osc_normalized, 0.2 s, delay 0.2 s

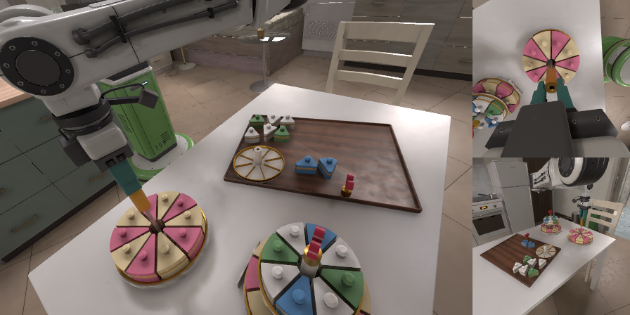R 558 -373 214, 0 0 -100, -99 17 0, 24. Base. Camera 894 -450 484, -50 56 -66, 80 60 -10

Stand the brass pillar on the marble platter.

[0.000, 0.001, -0.245, 0.000, 0.000, 0.000, 0.60, 0.000, 0.000, 0.000]
